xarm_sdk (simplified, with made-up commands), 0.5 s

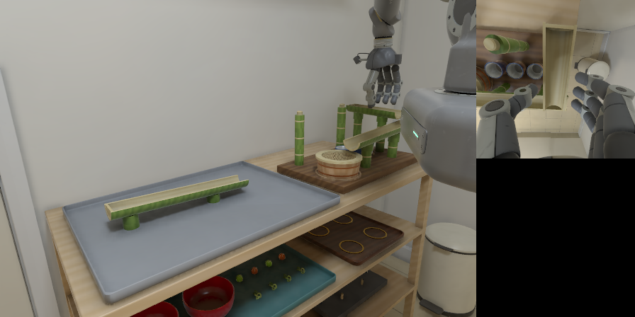R 155 -728 213, -2 -5 -100, -54 -84 5, 67, tips 0 -46 176, 30 44 178, 0 44 178, -30 45 178. Base. Camera 240 514 355, 33 -90 -29, -94 -33 -4
arm.set_servo_cartesian([155.3, -727.6, 213.3, 177.1, -0.6, -32.9])
arm.set_gripper_position(375)
arm.move_thumb(0.0, -46.3, 175.8)
arm.move_index(30.3, 44.3, 178.0)
arm.move_middle(0.0, 44.2, 178.4)
arm.move_ring(-30.3, 44.5, 178.0)
base.move(0.0, 0.0, 0.0)

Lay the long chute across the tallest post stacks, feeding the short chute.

arm.set_servo_cartesian([214.6, -651.0, 259.9, 177.2, -0.4, -21.5])
arm.set_gripper_position(381)
arm.move_thumb(0.0, -46.4, 175.9)
arm.move_index(30.3, 44.5, 178.1)
arm.move_middle(0.0, 44.6, 178.4)
arm.move_ring(-30.3, 44.9, 178.1)
base.move(0.0, -0.1, 0.0)
